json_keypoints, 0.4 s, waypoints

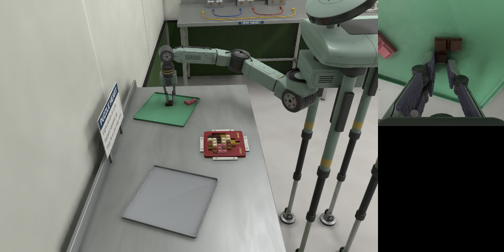R 816 -236 878, 0 0 -100, 99 10 0, 18. Base. Camera 622 1196 1712, 6 -81 -58, -100 -4 -5
{"arm": {"points": [816.2, -236.3, 997.8, 797.1, -238.1, 877.8, 835.3, -234.2, 877.8]}, "base": [0.0, 0.0, 0.000]}

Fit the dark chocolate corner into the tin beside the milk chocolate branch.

{"arm": {"points": [803.8, -225.6, 1021.5, 792.5, -229.2, 900.8, 827.9, -226.8, 902.6]}}
